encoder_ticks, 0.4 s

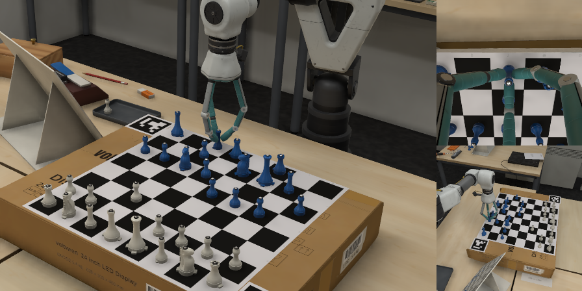R joints 117 44 -108 126 99 -79 29, 512 -130 135, 0 0 -100, 66 75 0, 9, tips 0 -12 200, 10 5 200, -9 5 200. Torso joints 253. Base. Camera 1760 398 815, -82 -35 -46, -41 91 4
3377,2553,822,3477,3175,1149,2380,9,0,-12,200,10,5,200,-9,5,200,253,0,0,2048

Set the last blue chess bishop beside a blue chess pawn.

3384,2554,829,3476,3186,1142,2378,0,0,-7,199,4,2,198,-3,2,198,253,0,0,2048
